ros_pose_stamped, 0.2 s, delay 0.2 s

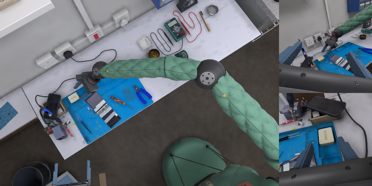R 917 371 802, 0 82 -57, 100 1 0, 60. L 603 493 1032, 86 -50 -7, -48 -76 -43, 110. Camera 603 171 1804, 13 -8 -99, -54 -84 -1
right_pose: {position: {x: 0.9172, y: 0.3714, z: 0.8023}, orientation: {x: -0.624, y: -0.630, z: -0.326, w: 0.326}}
right_gripper: {position: 0.0596}
left_pose: {position: {x: 0.6030, y: 0.4929, z: 1.0320}, orientation: {x: 0.647, y: -0.343, z: 0.680, w: 0.026}}
left_gripper: {position: 0.1100}

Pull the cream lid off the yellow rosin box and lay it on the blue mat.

right_pose: {position: {x: 0.9174, y: 0.3703, z: 0.8000}, orientation: {x: -0.628, y: -0.631, z: -0.323, w: 0.320}}
left_pose: {position: {x: 0.6027, y: 0.4929, z: 1.0322}, orientation: {x: 0.647, y: -0.343, z: 0.680, w: 0.025}}
